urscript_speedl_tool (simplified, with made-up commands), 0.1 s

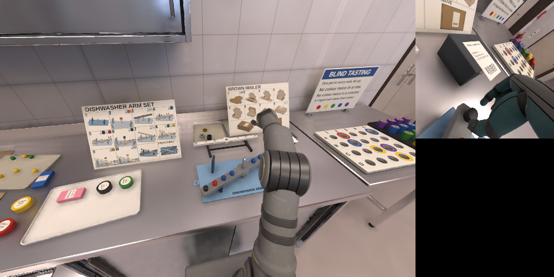R 322 480 567, 0 100 0, 92 -1 39, 16, tips 13 20 104, 13 60 105, 5 37 62. Base. Camera 565, 0 61 80, 100 0 0

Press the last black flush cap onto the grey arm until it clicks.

speedl(in_tool([0.006, -0.003, 0.005, 0.00, 0.00, 0.00]), a=5)
rq_move(223)
set_thumb([0.000, 0.000, 0.000])
set_index([0.000, 0.000, 0.000])
set_middle([0.000, 0.000, 0.000])
set_base([0.000, 0.000, 0.00])
